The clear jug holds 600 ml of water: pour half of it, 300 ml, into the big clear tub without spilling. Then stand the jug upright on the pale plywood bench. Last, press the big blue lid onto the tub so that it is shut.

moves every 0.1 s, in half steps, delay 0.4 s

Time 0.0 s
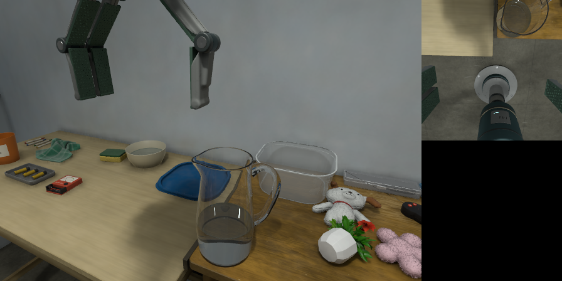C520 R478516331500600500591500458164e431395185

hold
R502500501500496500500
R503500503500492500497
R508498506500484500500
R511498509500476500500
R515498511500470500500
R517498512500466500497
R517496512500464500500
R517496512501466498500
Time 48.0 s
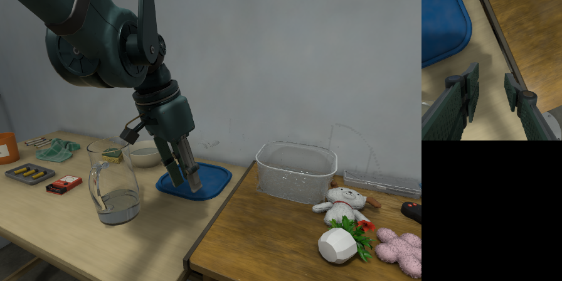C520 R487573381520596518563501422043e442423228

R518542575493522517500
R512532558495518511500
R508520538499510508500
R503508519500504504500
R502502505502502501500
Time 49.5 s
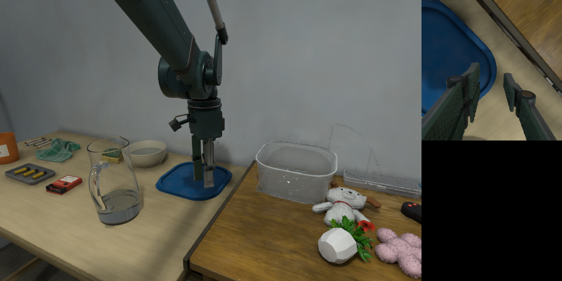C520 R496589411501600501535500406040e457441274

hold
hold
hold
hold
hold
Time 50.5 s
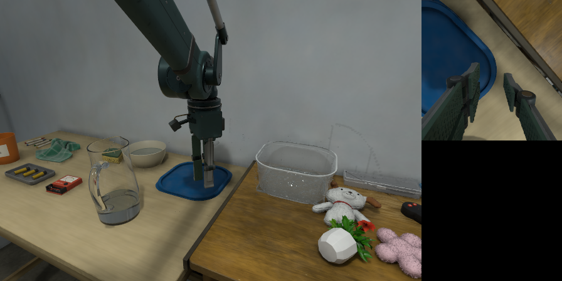C520 R496589411501600501535500406040e457441274

hold
hold
hold
hold
hold
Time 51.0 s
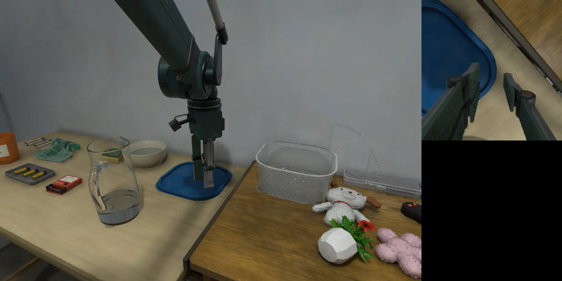C520 R496589411501600501535500406040e457441274

hold
hold
hold
hold
hold
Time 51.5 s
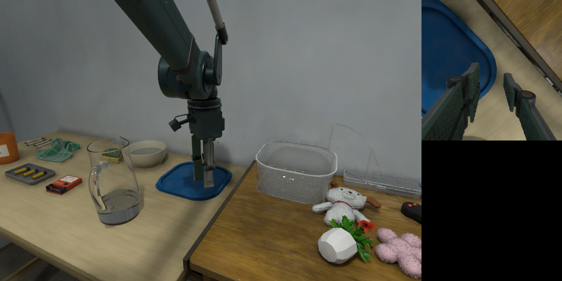C520 R496589411501600501535500406040e457441274

hold
hold
hold
hold
hold
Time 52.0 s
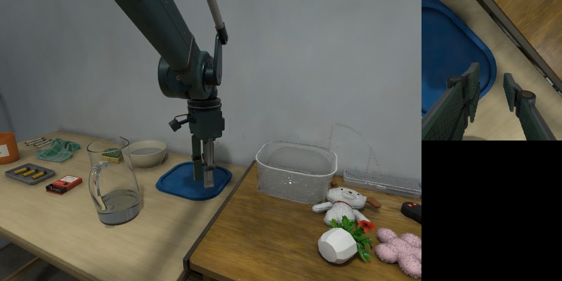C520 R496589411501600501535500406040e457441274

hold
hold
hold
hold
hold
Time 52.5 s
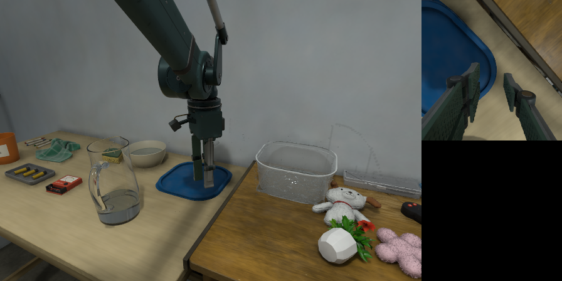C520 R496589411501600501535500406040e457441274

hold
hold
hold
hold
hold
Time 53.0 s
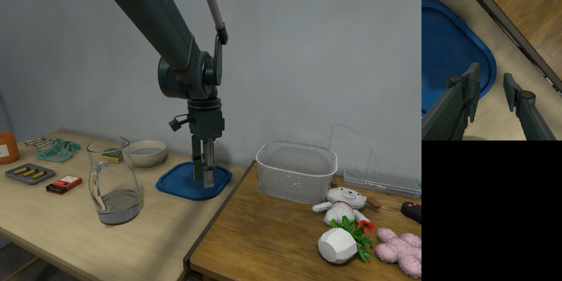C520 R496589411501600501535500406040e457441274

hold
hold
hold
hold
hold
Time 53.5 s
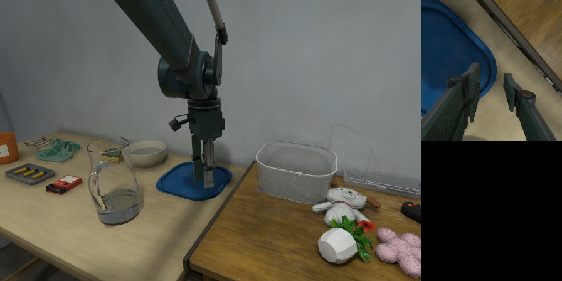C520 R496589411501600501535500406040e457441274

hold
R500512500
R500526500
R500538500
R500540500
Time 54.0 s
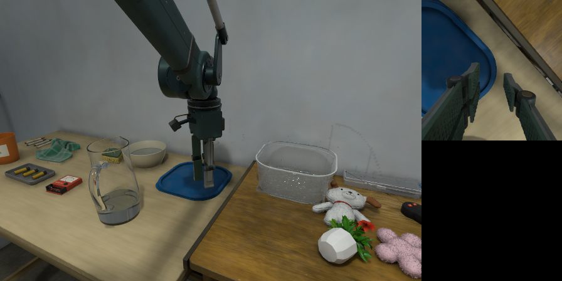C520 R496589411501600501535500406040e457441274

R500530500
R500516500
R500508500
hold
hold
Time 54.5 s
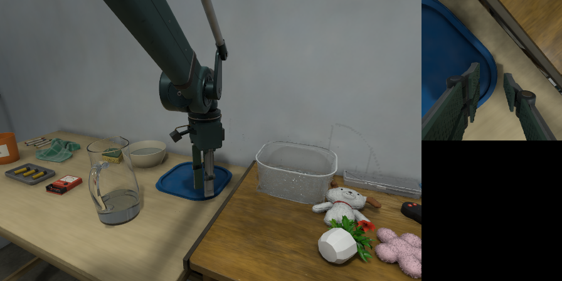C520 R496597411501600501535500406040e458444277

hold
hold
hold
hold
R500502500
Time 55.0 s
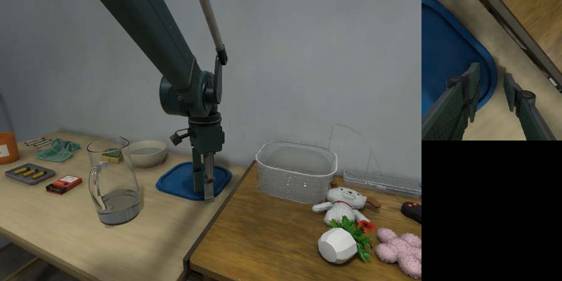C520 R496599411501600501535500406040e458444278

R500506500
R500506500
R500506500
R500506500
hold
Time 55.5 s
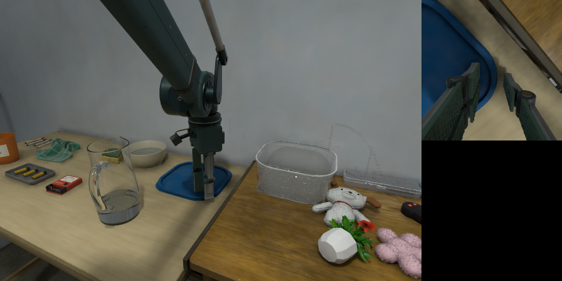C520 R496599411501600501535500406040e458444278

R500504500
R500506500
R500506500
R500508500
R500500500
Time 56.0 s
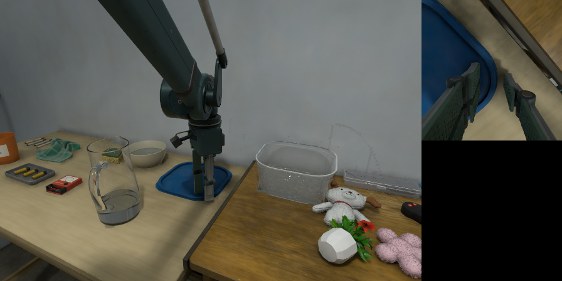C520 R496600411501600501535500406040e458445279

hold
hold
hold
hold
hold
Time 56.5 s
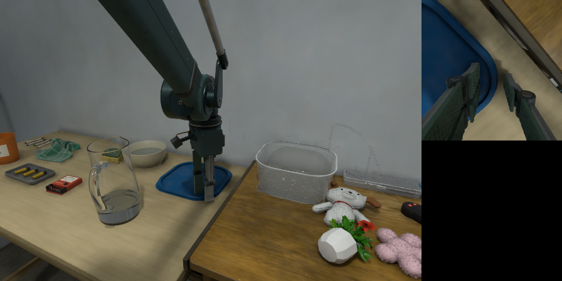C520 R496601411500600501535501406040e458445279

hold
R500500500500500500460
hold
hold
hold
